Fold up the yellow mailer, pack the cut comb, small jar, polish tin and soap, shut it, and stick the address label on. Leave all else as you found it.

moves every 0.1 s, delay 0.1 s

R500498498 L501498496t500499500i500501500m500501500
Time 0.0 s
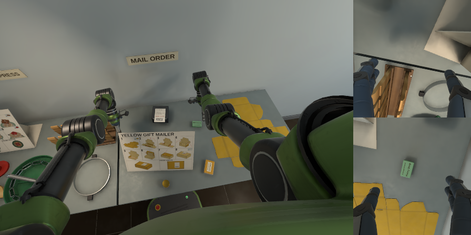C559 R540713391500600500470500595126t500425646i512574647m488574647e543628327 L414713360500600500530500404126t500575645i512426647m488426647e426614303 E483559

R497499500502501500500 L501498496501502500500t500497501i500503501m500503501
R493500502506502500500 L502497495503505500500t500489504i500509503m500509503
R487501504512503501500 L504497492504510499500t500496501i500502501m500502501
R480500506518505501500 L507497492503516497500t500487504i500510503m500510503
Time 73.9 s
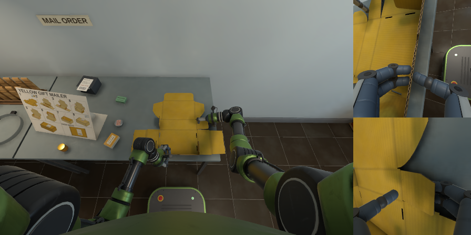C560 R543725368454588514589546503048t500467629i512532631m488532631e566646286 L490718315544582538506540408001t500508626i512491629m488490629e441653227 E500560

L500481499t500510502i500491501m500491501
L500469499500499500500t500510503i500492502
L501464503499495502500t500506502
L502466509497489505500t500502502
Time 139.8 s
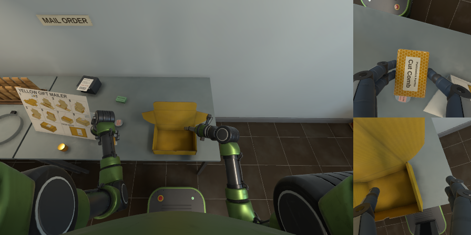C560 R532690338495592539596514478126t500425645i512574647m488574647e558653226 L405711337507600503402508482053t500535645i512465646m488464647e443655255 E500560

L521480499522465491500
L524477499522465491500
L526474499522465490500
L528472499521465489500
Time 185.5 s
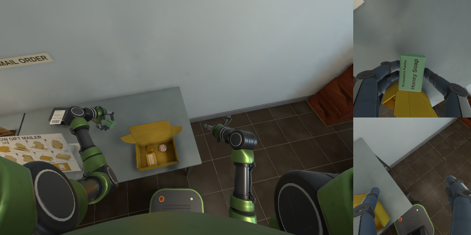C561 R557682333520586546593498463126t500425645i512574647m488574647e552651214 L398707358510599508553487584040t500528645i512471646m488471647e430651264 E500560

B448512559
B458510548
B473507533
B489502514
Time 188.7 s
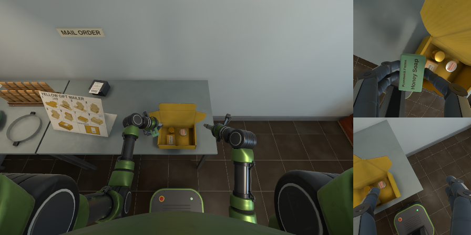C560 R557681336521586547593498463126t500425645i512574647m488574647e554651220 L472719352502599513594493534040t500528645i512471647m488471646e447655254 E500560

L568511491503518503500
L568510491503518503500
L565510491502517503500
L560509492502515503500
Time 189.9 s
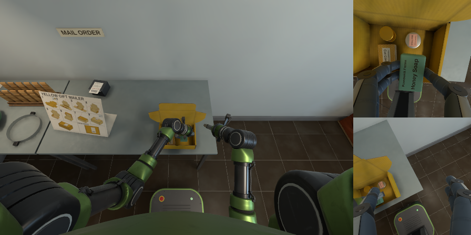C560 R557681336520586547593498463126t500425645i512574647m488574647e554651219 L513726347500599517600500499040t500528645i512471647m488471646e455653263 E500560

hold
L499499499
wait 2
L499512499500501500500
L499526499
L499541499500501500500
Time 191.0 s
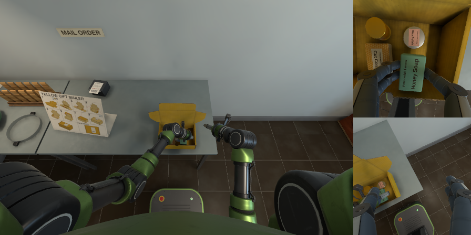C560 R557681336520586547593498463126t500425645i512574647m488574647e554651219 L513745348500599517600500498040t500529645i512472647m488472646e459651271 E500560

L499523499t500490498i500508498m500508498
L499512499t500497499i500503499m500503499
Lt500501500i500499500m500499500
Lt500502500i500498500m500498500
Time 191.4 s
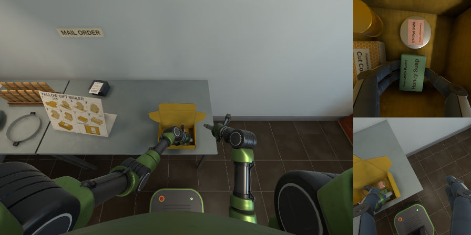C560 R557681336520586547593498463126t500425645i512574647m488574647e554651219 L512753348500599517600500498041t500530646i512471646m488471646e461649275 E500560

Lt500503500i500497500m500497500
Lt500504500i500496500m500496500
hold
hold
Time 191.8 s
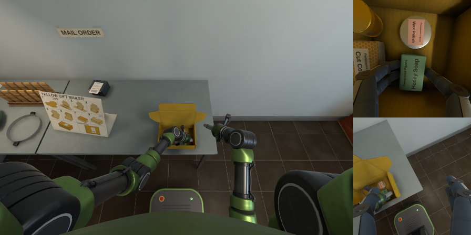C560 R557681336520586547593498463126t500425645i512574647m488574647e554651219 L512753348500599517600500498047t500533646i512469647m488469646e461649275 E500560

hold
Lm500499500
hold
hold
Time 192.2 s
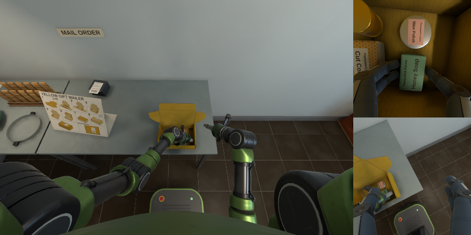C560 R557681336520586547593498463126t500425645i512574647m488574647e554651219 L512753348500599517600500498051t500535646i512467646m488467646e461649275 E500560

R495499502500496497500t500503502i500498501m500498501 L500493499
R490498506501492493500t500510503i500492502m500493502 L500485499
R482497512501485486500t500505500i500495500m500495500 L500471499
R476497516501480481500m500497499 L499460499501501500500t500499500
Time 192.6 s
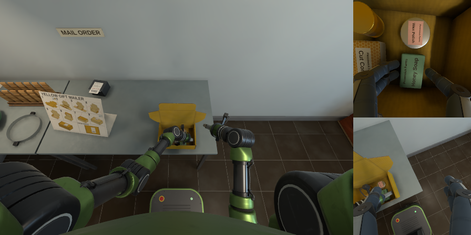C560 R554681338523584549595491470120t500432647i512568648m488569648e555652221 L513748348500599517600500498051t500535646i512467646m488467646e459651272 E500560

R470496521501474478500t500500498i500498499m500499499 L496451500501502500500t500496499i500503500m500503500
R466496523501471476500t500503499i500497499m500498499 L490448501502504500500t500497500
R465495525502469475500t500504500i500496500m500496500 L480451503504508501500t500497500m500502500
R464495525502469475500t500505500i500496500 L468458505507513502500t500493499i500505499m500505499
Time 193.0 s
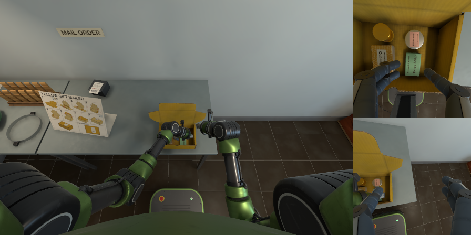C560 R544679347528576559593464502114t500434646i512565647m488566647e559654232 L510731348501598520600500493046t500532645i512469647m488469646e455653264 E500560

R465495525501468476500t500504500i500496500m500496500 L455468506509518502500t500499500i500501500m500501500
R464495525500468476500t500504500i500496500 L445476508511522502500t500494499i500505500m500505500
R465495526500467477500t500504500i500496500m500496500 L440480508513523502500t500502501i500500501m500500501
R464495526500467477500t500504500i500496500m500497500 L438482509514524503500
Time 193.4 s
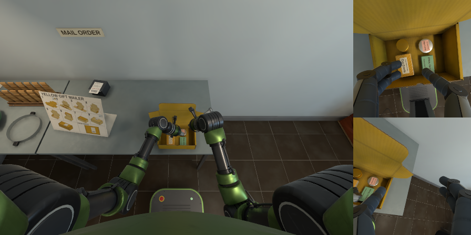C560 R532678356524567570571439534105t500439646i512560647m488561647e557655245 L493721351505595531595504470038t500527645i512473646m488472646e449655257 E500560

R465495527499467478500t500504500i500496500m500497500 L438482508514524503500
R465494527499467478500t500504500i500496500m500496500 L439482508515525503500i500499500
R465494527498467478500i500496500 L439481509516526503500
R467494526498468480500t500502500m500496500 L440480512517527503500
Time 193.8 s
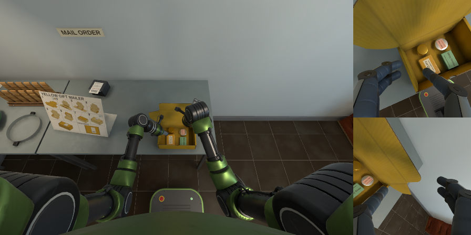C560 R521676365514563576539426555097t500443646i512556647m488558647e553655255 L474716354513589544584513448041t500530646i512471647m488471647e447655254 E500560

R471495521497473483500t500503500i500498500m500499500 L443479516518528503500
R478496516498480487500t500511501i500493501m500493501 L448478520518528504500
R486497509499488492500t500502500i500498500m500499500 L456477525518528504500
R494498505499494496500t500498500i500501500m500499500 L464477527516526503500
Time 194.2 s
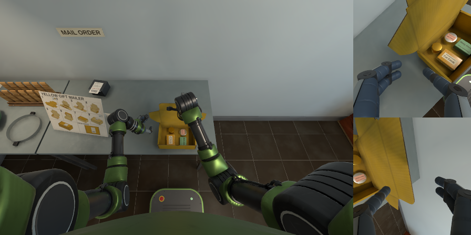C560 R511675372503564577505423564086t500449646i512551647m488554647e547652266 L455708360528579555562529427042t500530646i512471647m488471647e445655256 E500560

R499499501m500501499 L474480525513521503500
R501499499500499500500 L483485520510515502500
L492491511506509502500
hold
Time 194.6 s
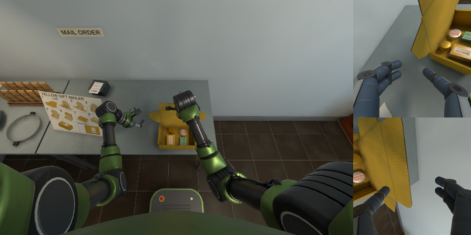C560 R510675373501564577501423564091t500445646i512553647m488554647e546652267 L446701369540571558541543420042t500530646i512471647m488471647e440652267 E500560

hold
R501500499
hold
L501499500
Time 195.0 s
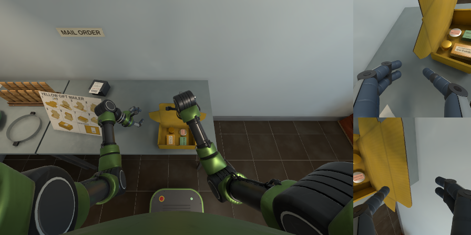C560 R510675373501564577501423564091t500445646i512554647m488554647e546652268 L446701370540570558540544420042t500530646i512471647m488471647e440652268 E500560

hold
hold
L502499499
L502499499
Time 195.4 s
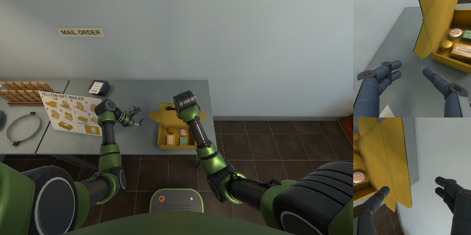C560 R510675373501564577501423564091t500445646i512554647m488554647e546652268 L446701370540570558540544420042t500530646i512471647m488471647e440652268 E500560

hold
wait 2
Rt500501500i500499500m500498500
R501501499499500500500t500509500i500493500m500492500
R501502500t500503500i500496500m500495500
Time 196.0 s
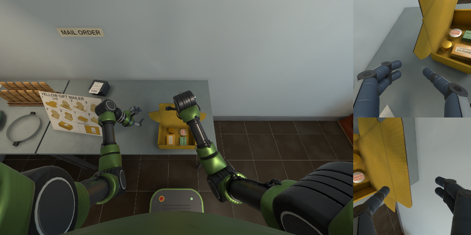C560 R510675373501564577501423564090t500446646i512553647m488553647e546652268 L446701370540570558540544420042t500530646i512471647m488471647e440652268 E500560

R501504500498500500500t500503500i500496500m500495500
R500504501t500501500
R500505501498500500500t500509499i500493500m500493500
R501505501498500500500t500503500i500496500m500496500
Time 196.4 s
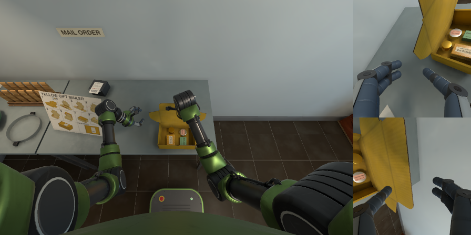C560 R510676374501566575501425566080t500451646i512548647m488547647e546652268 L446701370540570558540544420042t500530646i512471647m488471647e440652268 E500560

R501505500498500500500t500504500i500496500m500495500
R501504500498500500500t500501500i500500499m500499500
R501504500498500500500t500508499i500495500m500495500
R501504501498500500500t500503500i500497500m500497500
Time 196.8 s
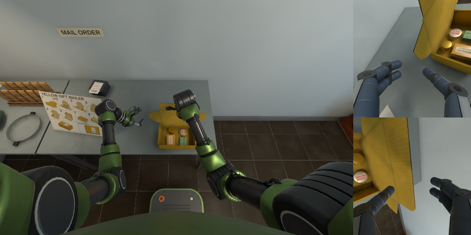C560 R510678374501568574501426568069t500457646i512544646m488542647e545651270 L446701370540570558540544420042t500530646i512471647m488471647e440652268 E500560

R501505501498500500500t500505500i500495500m500495500
R500505501498500500500t500504500i500495500m500495500
R500505500498500500500t500505500i500495500m500495500
R500504500498500500500t500505500i500495500m500495500
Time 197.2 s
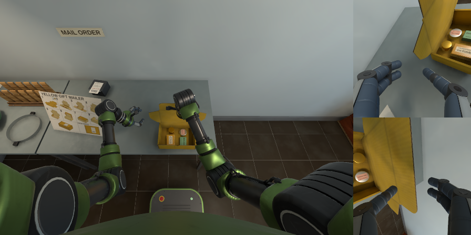C560 R510681375501570572501428570057t500463645i512538647m488536647e545651271 L446701370540570558540544420042t500530646i512471647m488471647e440652268 E500560

R501504500498500501500t500505500i500495500m500495500
R501504501498500501500t500505500i500495500m500495500
R501505501498500500500t500505500i500495500m500495500
R501504501498500500500t500505500i500495500m500495500
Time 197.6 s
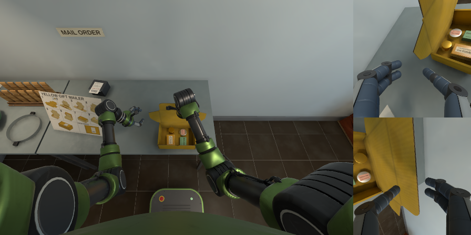C560 R510682375501571570501430571046t500469646i512533647m488531647e544650272 L446701370540570558540544420042t500530646i512471647m488471647e440652268 E500560

R501504500498500500500t500505500i500495500m500495500
R501504500498500500500t500504500i500495500m500495500
R501505500498500500500t500505500i500495500m500495500
R501504501t500504500i500495500m500495500
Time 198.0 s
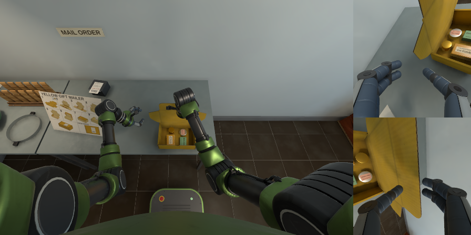C560 R510684376501573568501432573035t500474646i512527647m488525647e544650274 L446701370540570558540544420042t500530646i512471647m488471647e440652268 E500560

R501503501499500500500t500503500i500495500
Rt500506498i500495499m500495499
Rt500501500i500498500m500499500
Ri500499500
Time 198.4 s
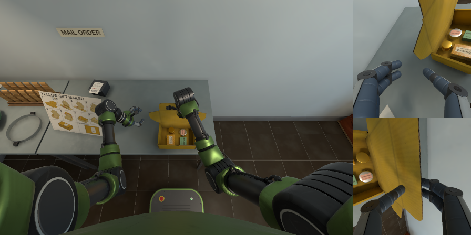C560 R510685376501574567501433574025t500479645i512522646m488521646e544650274 L446701370540570558540544420042t500530646i512471647m488471647e440652268 E500560

Rt500501501i500497500m500498500
Rt500505499i500496499m500496499
Rt500502500i500498500m500498500
Rt500506498i500496499m500496499
Rt500501501i500498501m500498501
Rt500504499i500497499m500497499
Rt500511496i500491497m500491497
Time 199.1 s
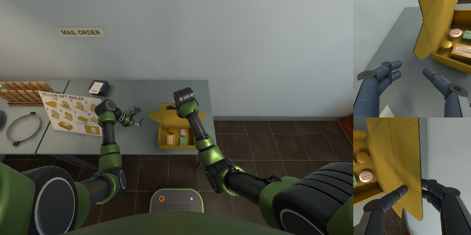C560 R510685376501574567501433574017t500484644i512517646m488517646e544650274 L446701370540570558540544420042t500530646i512471647m488471647e440652268 E500560

Rt500502499i500498499m500498499
Rt500506498i500495499m500495499
Rt500493503i500504502m500504502
Rt500492503i500503502
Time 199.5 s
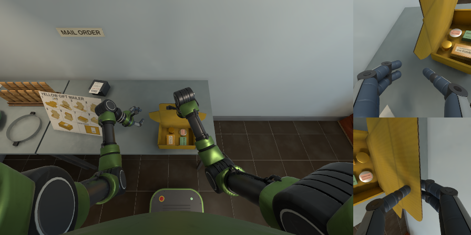C560 R510685376501574567501433574007t500489643i512513645m488513645e544650274 L446701370540570558540544420042t500530646i512471647m488471647e440652268 E500560

Rt500491504m500504502
Rt500497501
hold
Rt500503499m500499500
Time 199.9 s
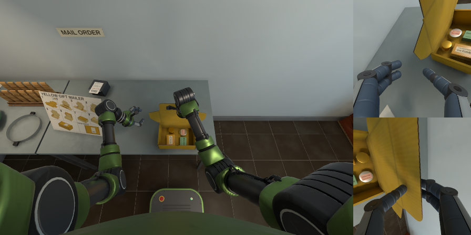C560 R510685376501574567501433574018t500482646i512516647m488517647e544650274 L446701370540570558540544420042t500530646i512471647m488471647e440652268 E500560

Rt500507498i500496499m500495499
Rt500503500i500498500m500497500
Rt500507497i500494498m500494498
Rt500502500i500498500m500497500
Rt500504499i500497499m500496499
Rt500511495i500491496m500491496
Rt500520489i500484493m500484492
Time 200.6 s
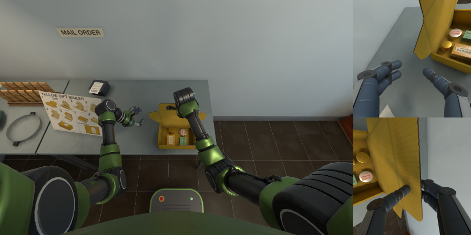C560 R510685376501574567501433574007t500488644i512512646m488511646e544650274 L446701370540570558540544420042t500530646i512471647m488471647e440652268 E500560

Rt500520489i500484493m500484492
Ri500485493m500484493
R500499498i500485493m500484492
R500499495504500500500t500518490
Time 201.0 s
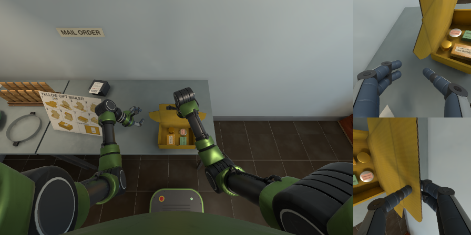C560 R510685376501574567501433574000t500492642i512509645m488509645e544650274 L446701370540570558540544420042t500530646i512471647m488471647e440652268 E500560

R500500490509500500500
R501501483515500500500
R501502477519500500500
R501504475522500500500
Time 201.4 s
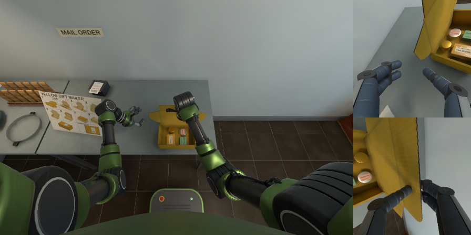C560 R510686373501567575501425567000t500492642i512509645m488509645e547653264 L446701370540570558540544420042t500530646i512471647m488471647e440652267 E500560

R500505475523500500500
R500508476524500500500
R500512478524500500500
R501518483522500500500
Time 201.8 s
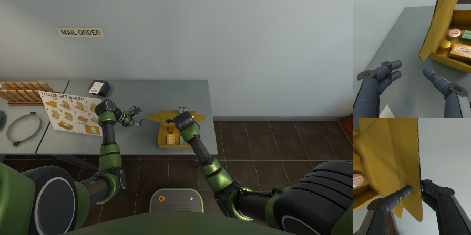C560 R510687366502548588501412548000t500492642i512509645m488509645e553655252 L446701370540570558540544420042t500530646i512471647m488471647e440652268 E500560

R501524490519500500500
R501529499516500499500t500515493i500482492m500481491
R501532506514500499500t500509496i500485493m500484493
R501531509510500499500t500500501i500494498m500494498
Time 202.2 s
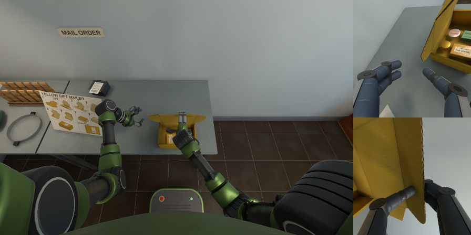C560 R509693364502522597501403522000t500499639i512511646m488511646e558655244 L446701371540570559540544420042t500530646i512471647m488471647e440652270 E500560

R501527509507500500500t500496501i500499500m500499500
R501524503504500500500t500496500i500501500m500501500
R501523497t500499500i500499500m500499500
R501523494t500499500i500499499m500499499
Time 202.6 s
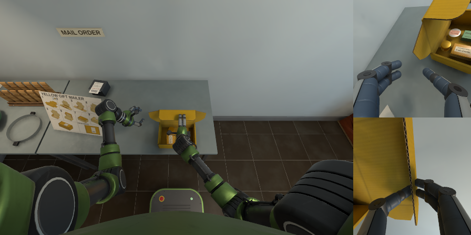C560 R509701365502514599500401514003t500494641i512513646m488513646e558655244 L446701370540571558540544420042t500530646i512471647m488471647e440652268 E500560

R501523495t500496501i500501499m500501499
R501522501t500486503i500507499m500507499
R501521506t500482504i500507499m500507499
R501517508t500486503i500505499m500505499
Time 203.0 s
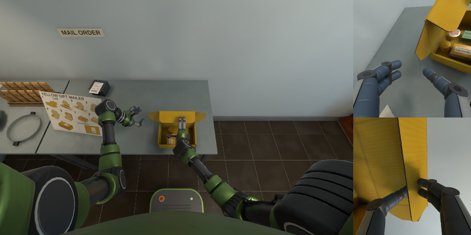C560 R509708364501512599500401512015t500488642i512521647m488521647e557655246 L446701370540570559540544420042t500530646i512471647m488471647e440652269 E500560

R502512506i500501499m500502499
R502505500t500498501m500498499
R502498494t500498500i500497498m500498498
R501488485497500500500t500498500m500497498
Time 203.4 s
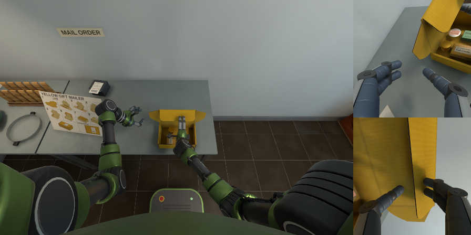C560 R509712366501513599500401513038t500475645i512530647m488530647e556655247 L446701370540570558540544420042t500530646i512471647m488471647e440652268 E500560

R501478479495500500500t500497500i500498499m500498499
R501470474491500500500m500498500
R501467473488501500500t500497500i500499500m500499500
R501468470486500500500
